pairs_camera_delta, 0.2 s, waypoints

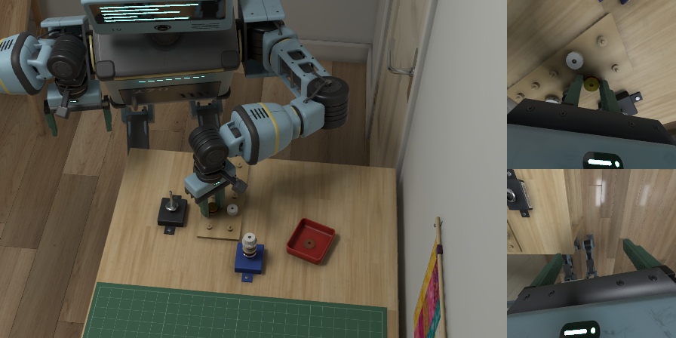R -388 -94 1905, -1 65 76, -99 9 -9, 110. L -96 86 1949, 0 65 76, -77 48 -41, 32. Base. Camera 1560, 1 -65 -76

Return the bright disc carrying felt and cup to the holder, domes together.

L: rotation rx=-0.1 ry=-0.1 rz=+0.0 grip=-32 | base forward=+0 left=+0 turn_left=+0.0
